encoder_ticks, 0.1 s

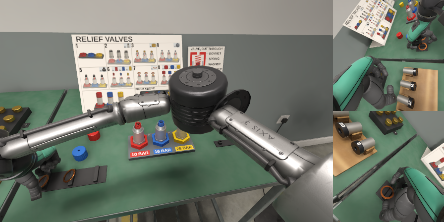R joints 97 -3 -99 87 59 -80 90, 449 168 15, -13 -2 -99, 99 9 -13, 29, tips 16 17 107, 16 77 108, 7 44 74, -10 40 66, -21 39 60. L joints 116 75 -101 86 122 -71 -51, 521 361 152, 0 0 -100, -51 86 0, 13, tips 17 -27 107, 17 -67 108, 6 -43 74, -10 -41 66, -22 -40 59. Torso joints 222. Base. Head -22 31. Camera 150 -33 433, 71 -32 -63, -37 -93 6
3152,2014,919,3039,2715,1140,3076,29,16,17,107,16,77,108,7,44,74,-10,40,66,-21,39,60,3363,2897,898,3030,3441,1238,1463,13,17,-27,107,17,-67,108,6,-43,74,-10,-41,66,-22,-40,59,222,0,0,2048,1800,2399

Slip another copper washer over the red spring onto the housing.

3130,2015,931,3036,2693,1130,3069,29,16,17,107,16,77,108,7,44,75,-10,40,65,-21,39,60,3364,2897,899,3030,3441,1237,1464,13,17,-27,107,17,-67,108,6,-44,73,-10,-41,65,-22,-40,59,221,0,0,2048,1802,2399
